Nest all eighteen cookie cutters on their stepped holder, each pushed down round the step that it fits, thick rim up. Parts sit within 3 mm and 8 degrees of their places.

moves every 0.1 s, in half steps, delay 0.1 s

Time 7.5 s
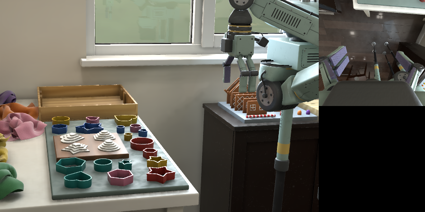C513 R555567600500600500471500596120e635545591

hold
B505500499
B517498496
B533496492
B547495489
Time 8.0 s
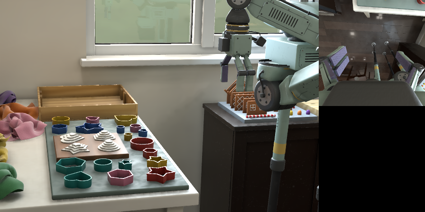C513 R548566600500600500472500596120e628545590

B555494487
B556494487
B550494489
B539496491
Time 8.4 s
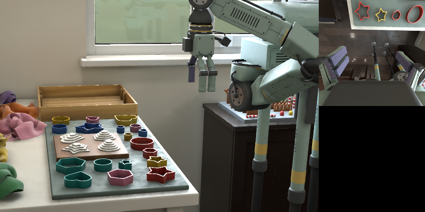C513 R525567600500600500475500597120e609545588

B523498495
hold
hold
hold
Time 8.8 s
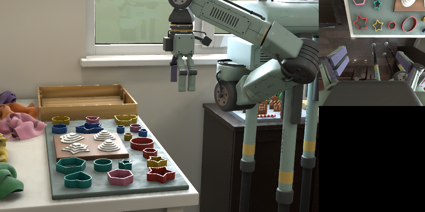C513 R516566600500600500476500597120e596545586

hold
hold
hold
hold
R494504500500502500460
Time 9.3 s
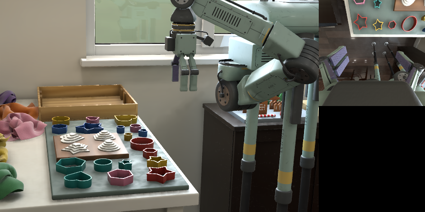C513 R516567600500600500476500597120e596545586

R485514498500504500460
R468536498500510500460
R451560497500516500460
R436580495500520500460e452532469
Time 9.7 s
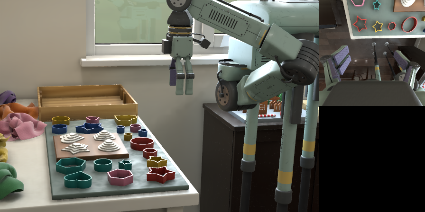C513 R513570599500600500480500598108e594547584

R429590495500522500460e446536469
R425594496500524500460e442538470
R425594494499524503461e439546471
R425592494499524503500e440544475
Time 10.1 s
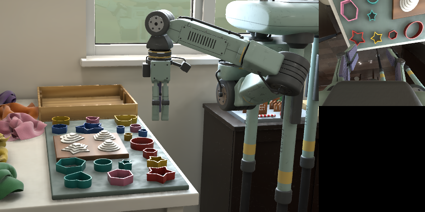C513 R499587599501600501495500600072e582554578

R427590496499524503500e439544479
R431588494501522502500e442544483
R438582496501520502500e448542487
R457558497499514503500
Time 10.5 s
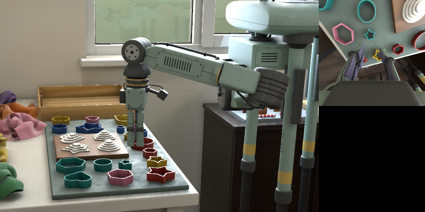C513 R484606598501600501512499599043e569563574

R476532497
R491512499499502503500
hold
hold
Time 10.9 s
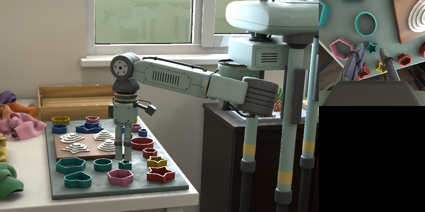C513 R478615598500600500518500598043e564567573

hold
hold
R502514499
R502530499
R500534500
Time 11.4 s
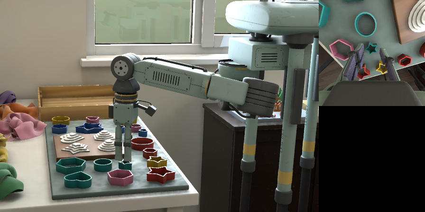C513 R478615598500600500518500598043e564568573

R500530500500500500482
R500518500
R500510500
hold
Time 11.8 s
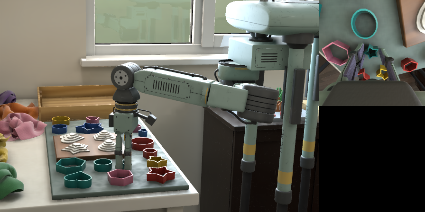C513 R478621597500600500518500598035e565571572

hold
hold
hold
R500500500500500500494
hold
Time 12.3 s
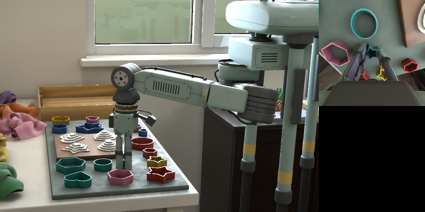C513 R478622598500600500518500598029e565571572

hold
R500482500
R500462500e495478504
R499438503e494464506
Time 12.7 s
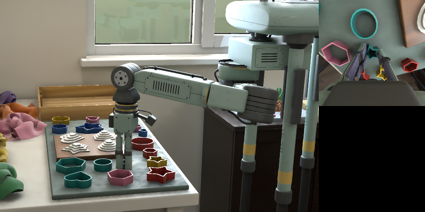C513 R478621598500600500518500598029e565571572

R492430507e486458509
R471448520500498500500
R450474535499496498500
R428494550499494498500
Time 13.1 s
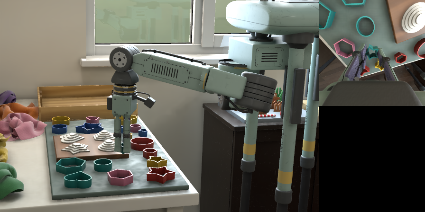C513 R475608600500600500517500599029e558563574

R414500560500494500500e403486518
R409500564501492502500e403486524
R411500564501492502500e405488530
R409504564501492502500e402494535
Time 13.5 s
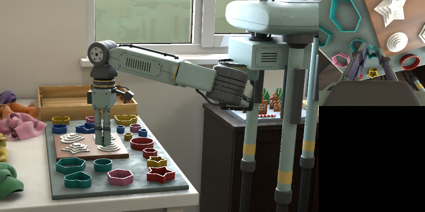C513 R460607611501600500513500599029e542561577

R412510561501494502500e409496539
R426512551501494502500e427504533
R446514536e449508524
R472510519499498503500
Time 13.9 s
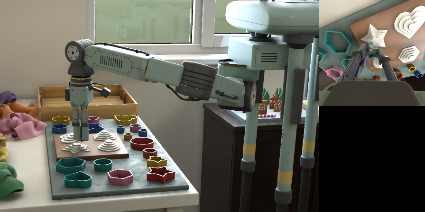C513 R443609623501600500508500600029e524560585

R490506507
R498502501
hold
hold
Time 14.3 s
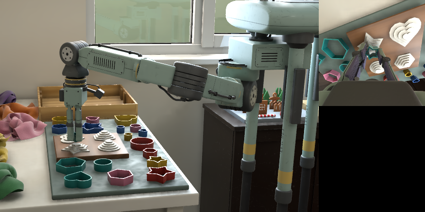C513 R439610626500600500508500600029e520561587

hold
hold
R499506498500498500500
R501512496
R501516496500498500500
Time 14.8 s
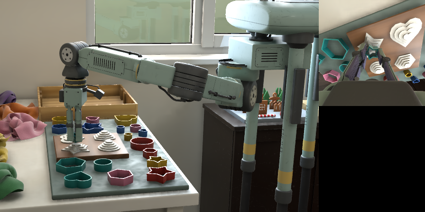C513 R439611626500600500507500600029e520561587

R499516498
R500512500
R500510500
hold
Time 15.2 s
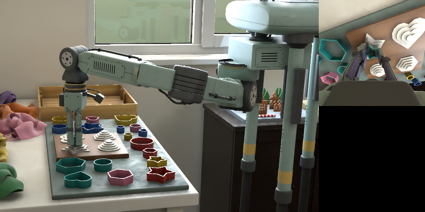C513 R439614625500600500506500600029e520562586

hold
R500502500500500500510
R500500500
hold
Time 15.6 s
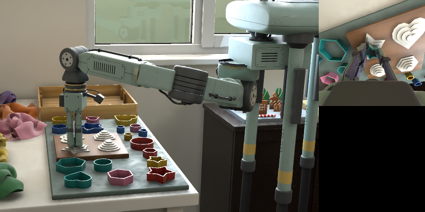C513 R439614625500600500506500600032e520563586

hold
hold
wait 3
R500484500
R500470500
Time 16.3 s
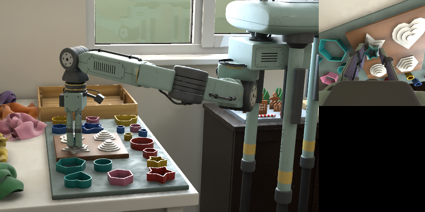C513 R439614625500600500506500600039e520563586

R504462499
R511466496e509478501
R532478490500496500500e532484488
R557492482500494500520e555492474
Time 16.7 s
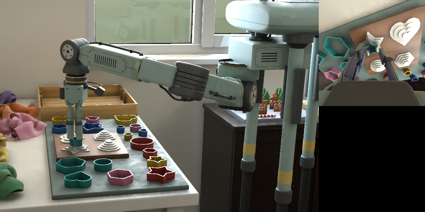C513 R441607625500600500506500600039e523559586

R583500472500492500500e577498465
R599500467501492497500e593498462
R605500467501490497500e601500466
R603500468501490497500e604502471
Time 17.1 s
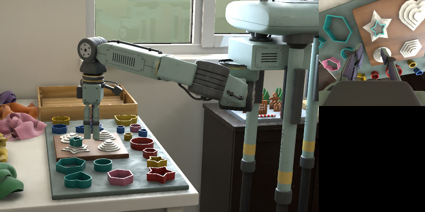C513 R455606620500600500501500600052e536558580

R602502466499490498500e606506477
R606504465499492498500e612510482
R605514467501492497500e612516488
R605526467501490497500e613524494
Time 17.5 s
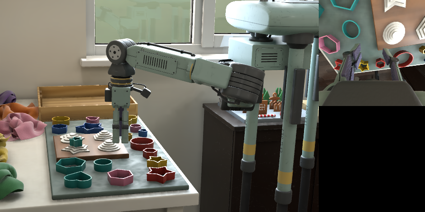C513 R476607613499600499495500600059e558559575

R597536468501490497500e607528500
R587542471499492498500
R559532481
R532520490499498498500
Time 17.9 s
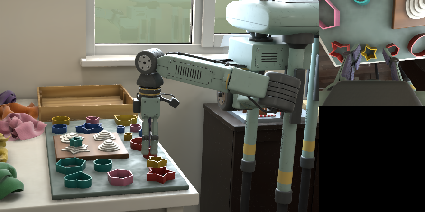C513 R496613606500600500488500599059e580565575

R513510496
R504504499
hold
hold
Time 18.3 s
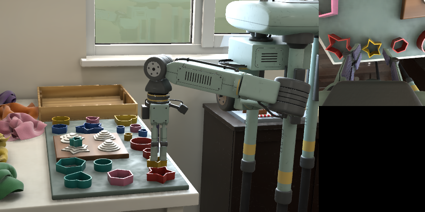C513 R501616605500600500487500599059e585567575

hold
R500512500
R500524500
R500528500
R498522501501500502482
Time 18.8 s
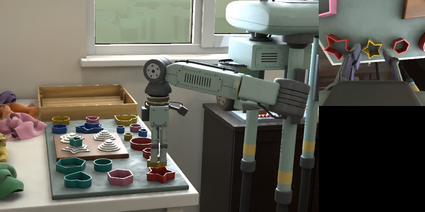C513 R501618605500600500487500599059e585568575

R498514501
R500508500500500500500
hold
hold
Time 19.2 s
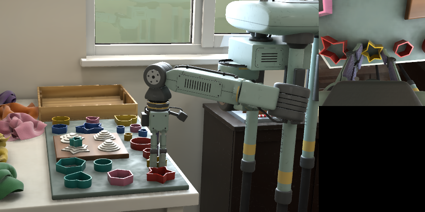C513 R500622605500600500487500599046e585570574

R500502500
R500502500500500500494
R500492500
R500476500
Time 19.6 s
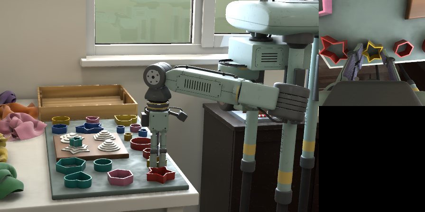C513 R500622605500600500487500599045e585570574

R498450501e497470505
R494426502e492456507
R477422507500502500500e470456503
R450444516502504499500e441464498
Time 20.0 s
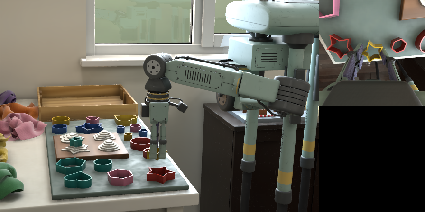C513 R500613605500600500487500599045e585565575

R422472525502506499500e410472495
R399490532500510500500e387480495
R387498535498510501500e379482502
R386502536498510501500e379490509
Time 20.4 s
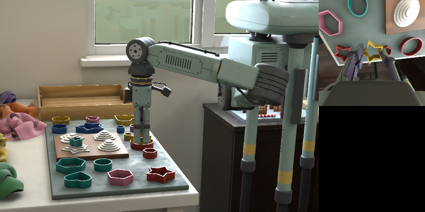C513 R483605610501600500493500600045e561558575

R382500537501510502500e380492517
R384502537501512502500e384498524
R384502537499510503500e388500531
R387506535499510503500e394502537
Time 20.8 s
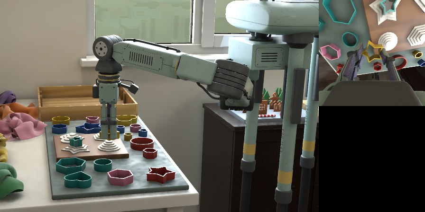C513 R460605618502600500500500600045e537557580

R396506530499510504500e407504538
R417508524e429506533
R447508517499504503500
R475508508
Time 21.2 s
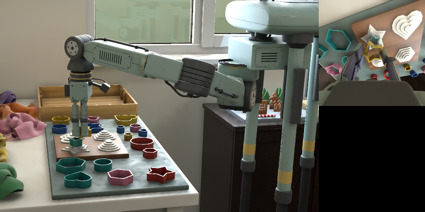C513 R442606624501600500505500600045e523558586

R494504500501502502500
hold
hold
hold
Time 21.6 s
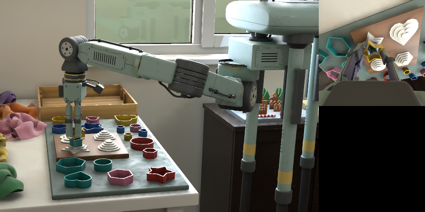C513 R439606625500600500506500600045e520558588

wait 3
R501506502
R501514502
R500522500
R500526500
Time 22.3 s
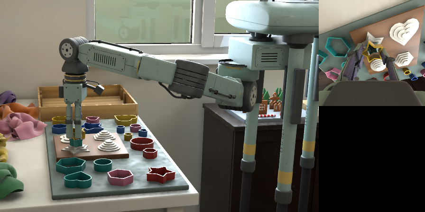C513 R439608625500600500507500600045e520560587

R500524500
R500522500
R500518500
R500516500
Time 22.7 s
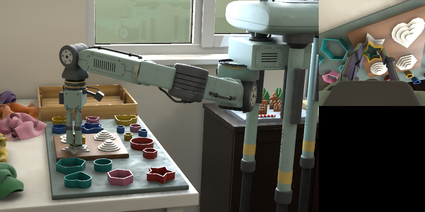C513 R439613625500600500507500600045e520562587

R500512500
R500510500e502498499
hold
hold
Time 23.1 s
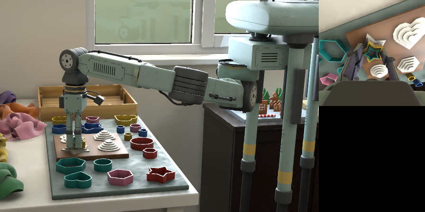C513 R439615625500600500507500600045e520562586

hold
R500502500500500500510
R500500500
hold
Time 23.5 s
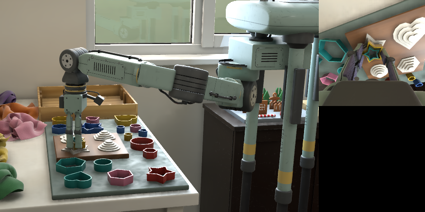C513 R439615625500600500507500600047e520562586

hold
hold
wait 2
R500484500
R500468500
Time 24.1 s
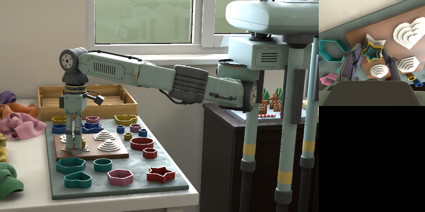C513 R439614625500600500507500600055e520562586

R502458499
R505462496
R521474485500502500500
R540490473500506500532e542492481
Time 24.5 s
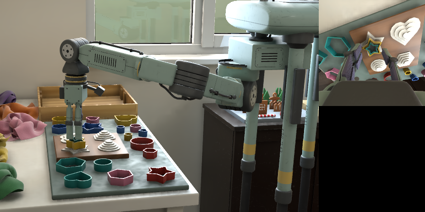C513 R440607624500600500507500600055e521559587

R566500456500510500500e571500465
R586500446500514500500e590504459
R594500439501514497500e599510461
R597500436501514497500e605510467
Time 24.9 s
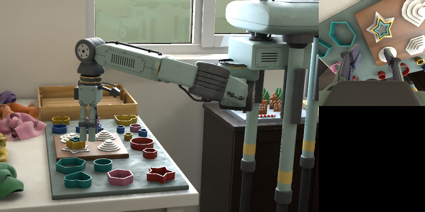C513 R454607615499600500514500599069e534559581

R598500438499514498500e607512473
R600500437499516498500e609516479
R599502435499516498500e608518485
R597504436501514497500e607516494
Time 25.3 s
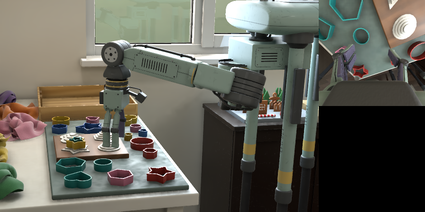C513 R476607600500600500526500597087e561563574

R595514437499514498500e615496506
R598526438499514498500e615500512
R589536443499514498500e600520513
R578542448502512499500e588536512
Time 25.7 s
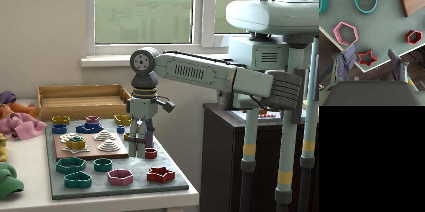C513 R493610589500600500534500594087e579563575

R556534464502508499500
R530518482499504498500
R512508492
hold
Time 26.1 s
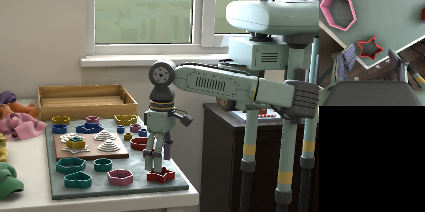C513 R503616582500600500539500592087e592569577

hold
hold
hold
R500514500
R498528501
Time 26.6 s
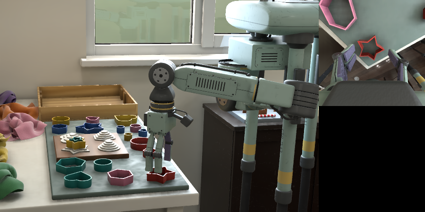C513 R503616582500600500539500592087e592569577

R498532501
R500524500500500500482
R502516499
R500508500
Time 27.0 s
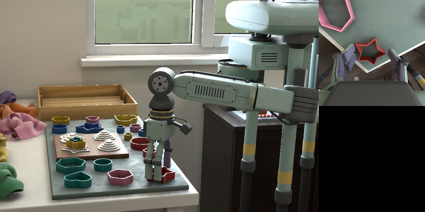C513 R503622582501600500539500592085e592572576

hold
R500500500
hold
R500500500500500500494
hold
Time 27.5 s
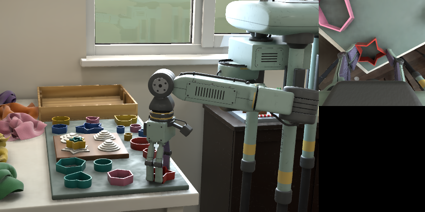C513 R503623582500600500539500592074e593573576

hold
R500484500
R500462500e499480503
R497436503e493462504
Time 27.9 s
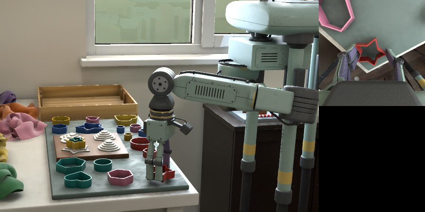C513 R503621582500600500539500592073e592572576

R490422507500502500500e487454504
R469432520500504500500
R445462538500508500500
R420484552500510500500
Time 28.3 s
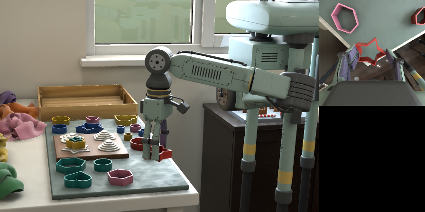C513 R499607585500600500541500591073e589564577

R407496563500512500500e400482487
R401500567500512500500e393480494
R398500570501514502500e389486499
R398500568501514502500e387490506
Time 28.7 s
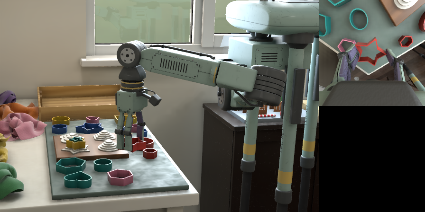C513 R481606598501600500548500588073e569560575

R400500567501512502500e387490514
R400500567501512502500e390490522
R401502567499512503500
R400504567499514503500
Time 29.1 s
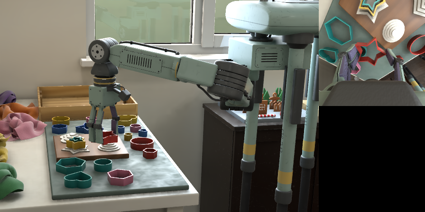C513 R460606612501600500556499583073e545558578

R405506563501512502500
R421508554501510502500
R441508539501508502500e442502529
R467506521
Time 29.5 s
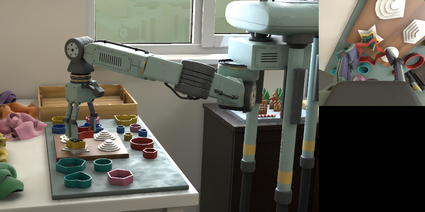C513 R441607625501600500563499577073e522559587

R487504506
R498502501
hold
hold
hold
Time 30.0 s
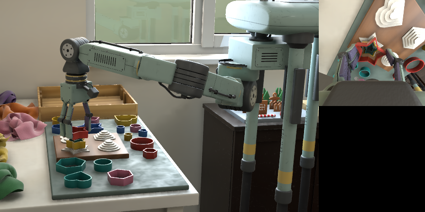C513 R440608626500600500564500577073e520559588

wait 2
R502508499
R501516497500502500500
R501524497
R500528500
